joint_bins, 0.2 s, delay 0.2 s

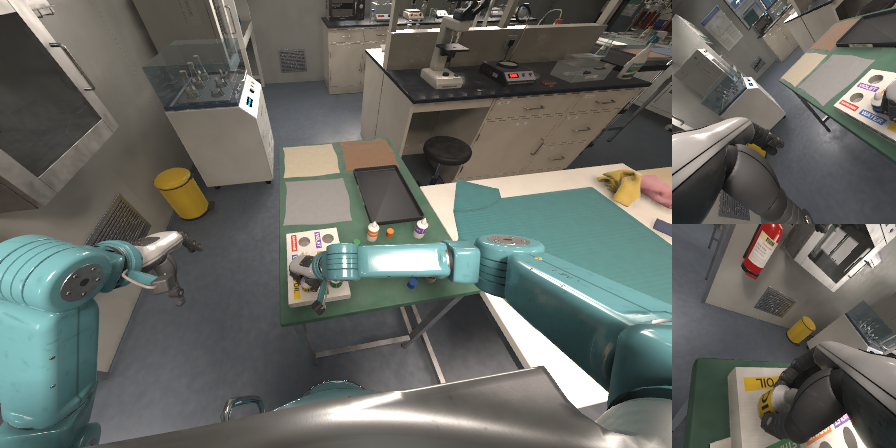R joints 55 21 -88 101 27 -55 43, 402 31 853, 1 0 -100, 69 73 1, 28, tips 16 23 124, 22 66 125, 4 66 125. L joints 12 26 -4 144 22 -110 24, 379 254 1020, 0 0 -100, -100 0 0, 96, tips 15 12 123, 21 -106 124, 4 -106 125. Torso joints 375. Base. Head -8 50. Camera 123 -11 1427, 64 -9 -77, -14 -99 0

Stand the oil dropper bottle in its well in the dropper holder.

128 128 128 128 128 128 128 87 128 119 129 129 136 129 128 132 129 128 128 128 128 128 128 128 255 128 128 128 128 128 128 128 128 128 128 128 128 128 128 128
